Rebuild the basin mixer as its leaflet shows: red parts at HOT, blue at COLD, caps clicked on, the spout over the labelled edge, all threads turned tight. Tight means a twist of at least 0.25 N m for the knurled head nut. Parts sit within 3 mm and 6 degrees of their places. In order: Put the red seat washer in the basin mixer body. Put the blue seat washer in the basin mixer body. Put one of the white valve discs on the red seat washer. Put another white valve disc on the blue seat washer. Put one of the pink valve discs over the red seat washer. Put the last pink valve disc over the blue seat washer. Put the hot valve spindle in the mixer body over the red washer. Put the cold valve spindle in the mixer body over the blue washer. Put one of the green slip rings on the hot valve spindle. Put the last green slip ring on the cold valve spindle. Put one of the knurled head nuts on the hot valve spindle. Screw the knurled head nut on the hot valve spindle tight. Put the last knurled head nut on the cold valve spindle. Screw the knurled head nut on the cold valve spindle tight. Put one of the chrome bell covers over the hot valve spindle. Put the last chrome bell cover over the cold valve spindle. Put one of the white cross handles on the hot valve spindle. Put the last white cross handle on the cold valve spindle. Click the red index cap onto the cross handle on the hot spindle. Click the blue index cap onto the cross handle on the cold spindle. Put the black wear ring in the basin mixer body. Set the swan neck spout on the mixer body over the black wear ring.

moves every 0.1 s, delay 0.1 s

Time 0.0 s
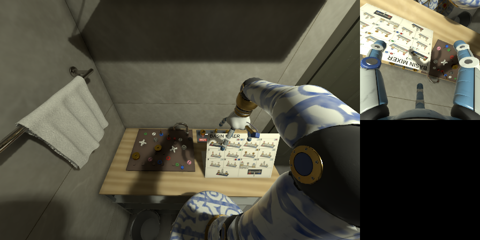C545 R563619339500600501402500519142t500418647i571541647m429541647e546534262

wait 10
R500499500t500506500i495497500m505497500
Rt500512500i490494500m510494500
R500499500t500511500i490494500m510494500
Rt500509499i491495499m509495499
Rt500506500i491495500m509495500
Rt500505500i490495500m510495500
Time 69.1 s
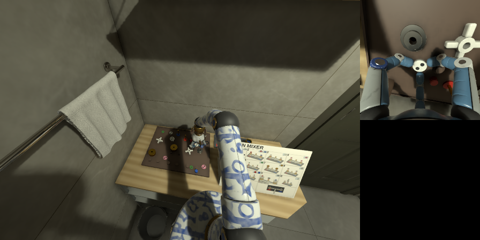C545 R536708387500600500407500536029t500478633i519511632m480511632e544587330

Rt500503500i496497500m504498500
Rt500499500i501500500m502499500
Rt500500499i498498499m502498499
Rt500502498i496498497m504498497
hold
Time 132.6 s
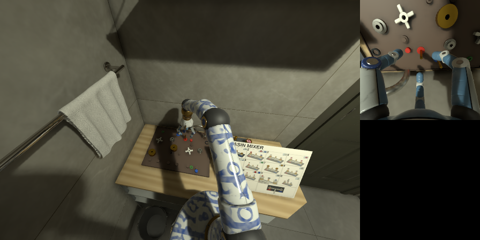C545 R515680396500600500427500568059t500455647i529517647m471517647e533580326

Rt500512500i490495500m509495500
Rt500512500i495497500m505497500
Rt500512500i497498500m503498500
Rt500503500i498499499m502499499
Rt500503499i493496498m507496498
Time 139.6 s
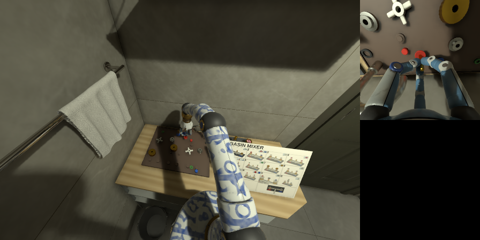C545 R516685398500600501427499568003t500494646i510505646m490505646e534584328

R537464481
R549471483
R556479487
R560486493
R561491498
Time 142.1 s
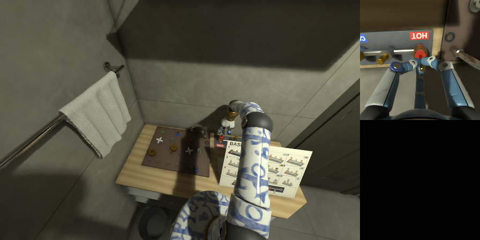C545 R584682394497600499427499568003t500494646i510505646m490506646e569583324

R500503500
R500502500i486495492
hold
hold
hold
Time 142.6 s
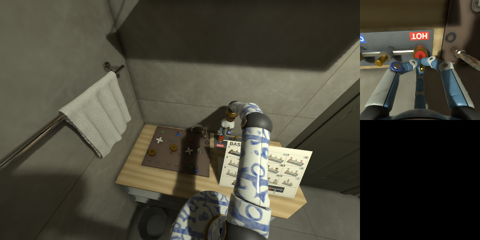C545 R584683394497600499427499568003t500494646i509506646m490506646e569584324

Rt500505498i493497497m507496496
Rt500499500i500499500m501500500
Ri501500500m499500500
Rt500499500i501501500m499501500
Rt500498499i501501499m499501499
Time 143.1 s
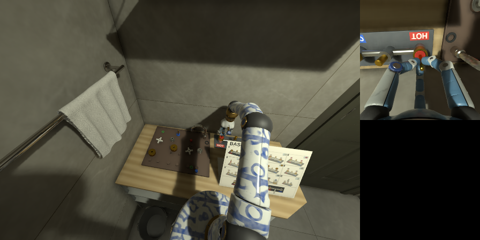C545 R584683394497600499427499568007t500492647i511506647m488506647e569584324

Rt500497499i502502499m498501499
Rt500497500i502502500m498502500
Rm498501500
Rt500496500i501500500m500500501
Rt500496500i500499500
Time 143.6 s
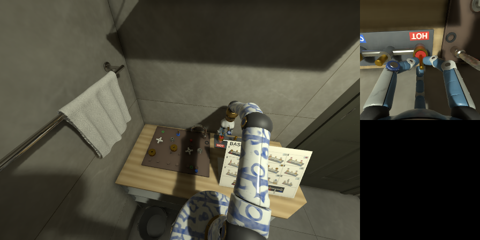C545 R584683394497600499427499568013t500488646i513508646m486508646e569584324

hold
hold
R500493500t500496501i503502501m498502500
R499486500t500492501i507504501m494504500
R493480501t500493500
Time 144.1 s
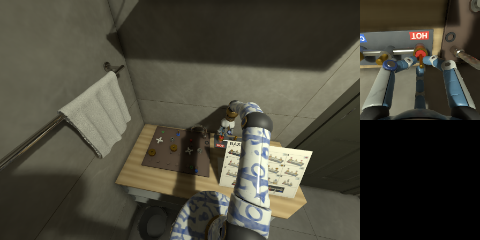C545 R584680394497600499427499568020t500482647i516509647m485509647e569582323

R484476502i504502500
R469472504501500500500m498501500
R457471507
R450475508501500500500
R447481509502500500500
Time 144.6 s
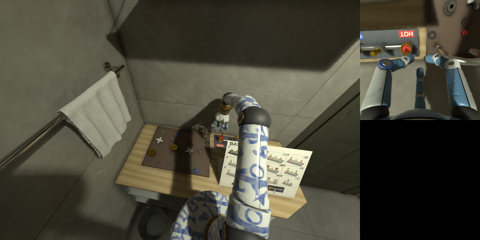C545 R566667397498600501427498568029t500478646i520511647m481511647e560574322

R445487509
R444492509502500500500
R444498510
R444502510502500501500
R444508511502500501500
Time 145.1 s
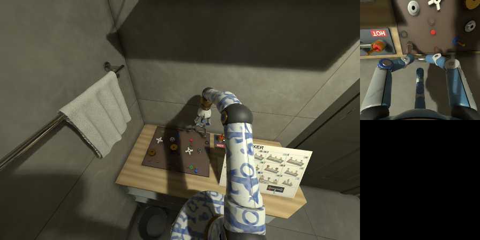C545 R537663403498600504427495568029t500478646i520511647m481511647e545575324

R445513511502500500500
R447518511502500500500
R450523511503500500500
R454530510
R459534509502500501500
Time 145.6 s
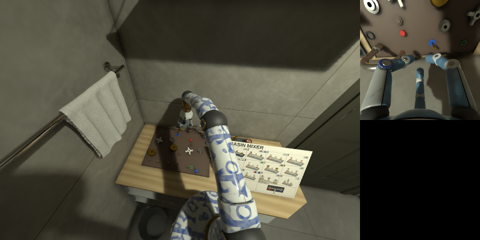C545 R509674409498600507427494568029t500478646i520511647m481511647e530589329

R471532507
R484526505
R493517503
R498509501
R500503500
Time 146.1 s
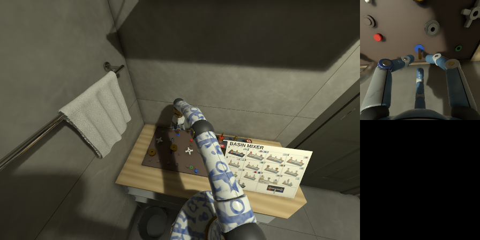C545 R500686412497600508427493568029t500478646i520511647m481511647e525601332

hold
hold
hold
hold
R500510501501500500500t500505500i495498500m505497500
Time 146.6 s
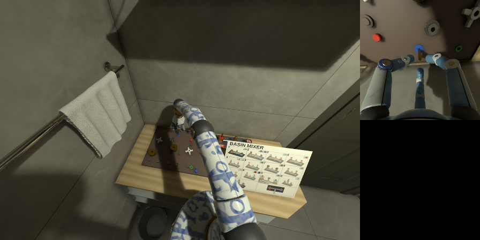C545 R500686412497600509427492568029t500478646i520511647m481511647e525601332

R500519502
R500520503t500505500i495497500m505497500
R500515502t500505500i495497500m505497500
R500510501t500505500i495497500m505497500
R500506500t500505500i495497500m505497500
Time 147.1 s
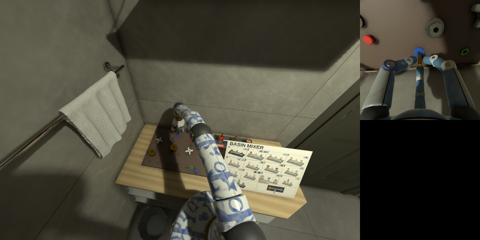C545 R500695413497600509427492568013t500486646i513507647m488507647e524607333

Rt500505500i495497499m505497499
R500500500t500505500i495497499m505497499
Rt500499500i499499500m503498500
Rt500504498i494496497m505497497
Rt500508495i489493493m510494493
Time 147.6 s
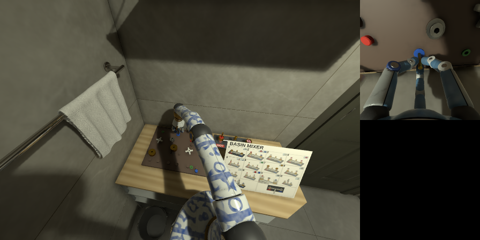C545 R500695413497600509427492568007t500488647i510506648m491505648e524608333

Rt500510495i487493492m512493492
Rt500508496i490495494m509495495
hold
R500498500
R500492499i491494494
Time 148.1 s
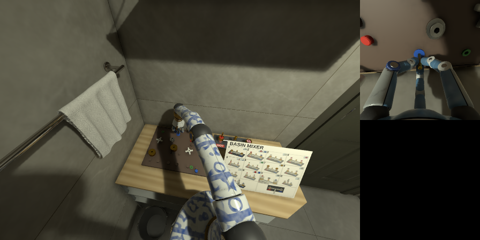C545 R500695413497600509427492568004t500489646i509505647m492505646e524608333

R502485498
R506478494
R512473489
R525469480
R537468473t500509495i489493493m510493493
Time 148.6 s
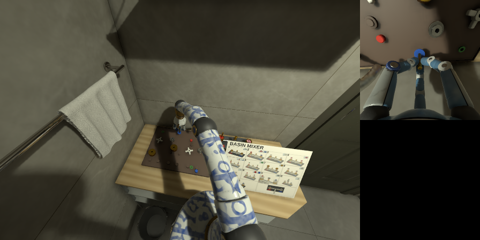C545 R506684408497599510427491568004t500489646i509505646m492505646e529590329

R545471471t500510494i487492492m512492492
R549476472
R553481475e526466482
R556485478t500510495
R558488481
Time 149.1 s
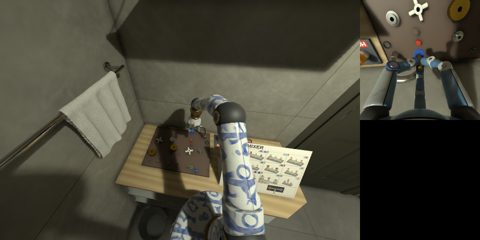C545 R529672395497599510427491568004t500489646i509505646m492504646e541570321

R560490484
R560492486
R560494488t500509496i489493494m510494494
R560496491t500507497i491494495m508495495
R561498493499500500500
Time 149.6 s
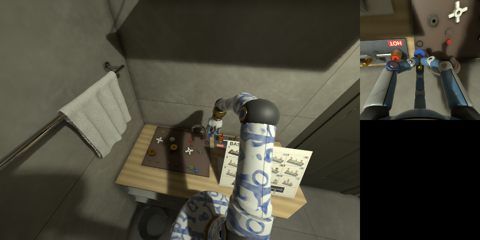C545 R561668386497599510427491568004t500489646i509505646m492504646e556561313

R562499495
R562500496499500500500t500508496
R562501498
R561503500
R561504501
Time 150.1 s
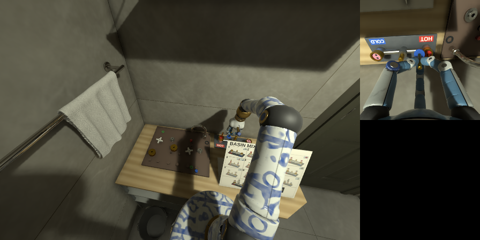C545 R597668384497600508427492568004t500489646i509505647m492505646e576567311

R561505502
R561507504
R559510505t500510495i489493493m510494494
R548511504500500499500i487492492m511493493
R533510503t500511495m511492493
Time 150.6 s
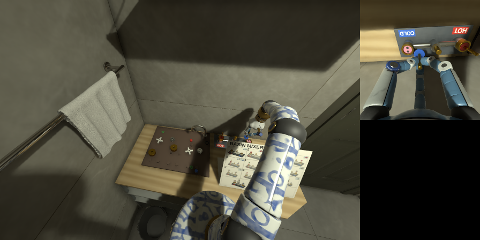C545 R625672385496600507427492568004t500489646i509505646m492505646e588581313

R518508503
R508506502
R503503500t500508496i491494495m507495496
R500501500
hold
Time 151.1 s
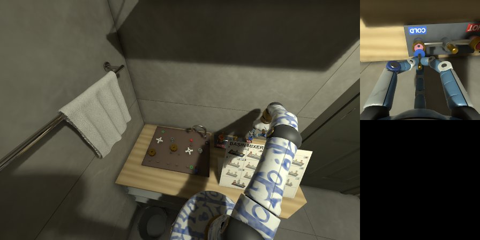C545 R632675385497600507427493568004t500489646i509505647m492505646e592591315

hold
hold
R500507500498500500500
R500513500496500500500
R500515500
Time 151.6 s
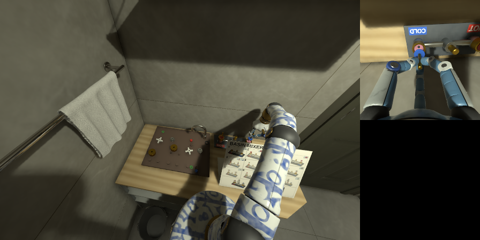C545 R632678385497600504427495568004t500489646i509505647m492505646e592594316

R499511500498500499500
R500507499
R500506500
R500505500
R500503500
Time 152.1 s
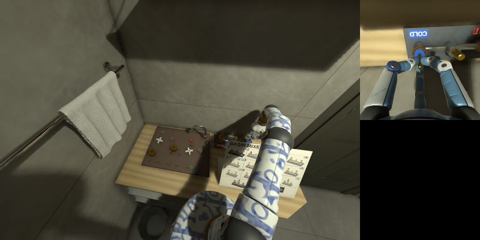C545 R632683385498600503427497568004t500489646i509505647m492505646e592598318

R500502500
hold
hold
hold
Rt500504498i495497497m504497498
